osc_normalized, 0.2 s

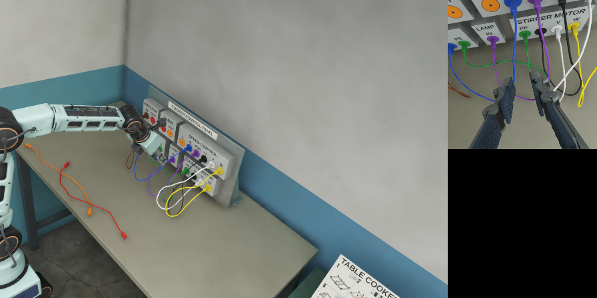R 591 -40 206, 56 6 -83, 13 -99 1, 26. Base. Camera -176 -845 1072, 68 47 -57, 66 -72 20

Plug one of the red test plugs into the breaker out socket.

[-0.024, 0.293, -0.030, -0.004, 0.033, 0.044, 0.62, 0.000, 0.000, 0.000]
